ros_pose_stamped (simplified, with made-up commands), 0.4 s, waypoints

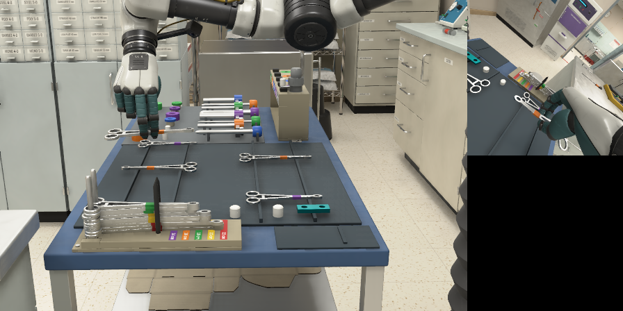R 439 -574 142, -1 1 -100, 57 82 0, 6, tips 15 37 124, 24 58 125, 7 59 125, -10 43 56, -22 42 51. Base. Camera 953 346 426, -58 -76 -31, -79 61 -1
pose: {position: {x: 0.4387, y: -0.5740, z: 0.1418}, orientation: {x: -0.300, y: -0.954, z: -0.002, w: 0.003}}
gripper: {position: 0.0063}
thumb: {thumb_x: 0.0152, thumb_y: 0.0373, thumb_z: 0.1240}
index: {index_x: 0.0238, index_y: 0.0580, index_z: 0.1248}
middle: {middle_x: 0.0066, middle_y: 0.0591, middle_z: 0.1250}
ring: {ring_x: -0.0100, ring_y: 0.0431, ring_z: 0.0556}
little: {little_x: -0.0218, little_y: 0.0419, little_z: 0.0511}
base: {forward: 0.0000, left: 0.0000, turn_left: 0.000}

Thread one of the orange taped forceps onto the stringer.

pose: {position: {x: 0.4384, y: -0.5739, z: 0.1424}, orientation: {x: -0.300, y: -0.954, z: -0.002, w: 0.003}}
gripper: {position: 0.0000}
thumb: {thumb_x: 0.0163, thumb_y: 0.0515, thumb_z: 0.1190}
index: {index_x: 0.0226, index_y: 0.0516, index_z: 0.1225}
middle: {middle_x: 0.0059, middle_y: 0.0503, middle_z: 0.1211}
ring: {ring_x: -0.0101, ring_y: 0.0433, ring_z: 0.0552}
little: {little_x: -0.0212, little_y: 0.0410, little_z: 0.0519}
base: {forward: -0.0009, left: -0.0052, turn_left: 0.041}
